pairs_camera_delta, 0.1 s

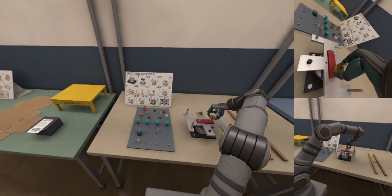R 400 114 597, -1 82 57, -68 -42 60, 13, tips 12 21 104, 13 57 105, 5 38 53. Base. Camera 563, 0 -82 -57

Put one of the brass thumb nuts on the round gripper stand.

position x=+0 y=+3 z=+3 grip=-13 thumb thumb_x=+1 thumb_y=+12 thumb_z=-3 index index_x=+2 index_y=-13 index_z=-4 middle middle_x=+0 middle_y=+0 middle_z=+0
